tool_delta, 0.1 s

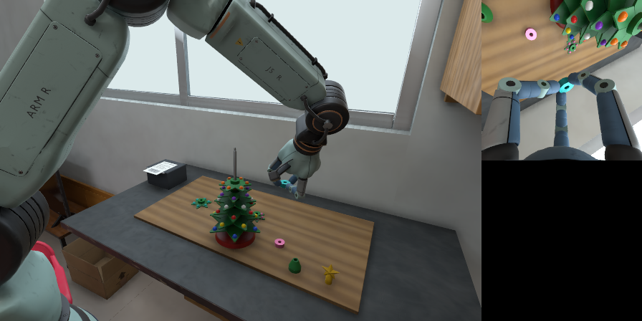R 118 294 589, -13 86 50, -22 -52 83, 20, tips 0 -12 132, 18 10 147, -20 10 147. Base. Camera 482, 0 36 93, 100 0 0

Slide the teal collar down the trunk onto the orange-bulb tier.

R528531472500504495485t500500500i492500497m507498498 B500500500
